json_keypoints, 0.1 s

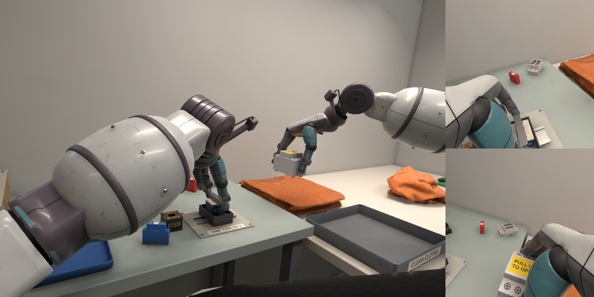R 764 -331 136, 1 35 -94, 100 0 1, 77, tips 21 11 154, 29 112 158, 6 105 155. L 760 -78 63, 1 -37 -93, -100 -1 -1, 38, tips 22 -18 153, 21 -98 155, 9 -55 79. Base. Camera 215 243 301, 84 -51 -18, -51 -86 6
{"right": {"points": [763.1, -372.1, 248.2, 715.8, -330.4, 135.1, 812.9, -330.7, 136.1], "thumb": [21.1, 10.9, 153.5], "index": [29.2, 111.8, 158.1], "middle": [5.8, 104.9, 155.4]}, "left": {"points": [758.7, -33.7, 174.8, 731.5, -78.4, 63.1, 789.1, -77.6, 63.6], "thumb": [21.7, -18.0, 153.3], "index": [21.1, -97.6, 154.8], "middle": [8.9, -54.5, 79.0]}, "base": [0.0, 0.0, 0.000]}

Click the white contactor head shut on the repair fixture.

{"right": {"points": [762.9, -372.1, 248.8, 723.2, -330.4, 135.8, 805.2, -330.7, 136.7], "thumb": [22.7, 53.9, 145.6], "index": [29.6, 101.5, 159.1], "middle": [6.1, 88.9, 153.3]}, "left": {"points": [758.9, -30.2, 181.8, 728.4, -74.9, 70.0, 792.5, -74.1, 70.6], "thumb": [21.7, -14.5, 153.2], "index": [21.2, -102.2, 154.8], "middle": [8.9, -54.5, 84.5]}, "base": [-0.1, 0.0, 0.000]}
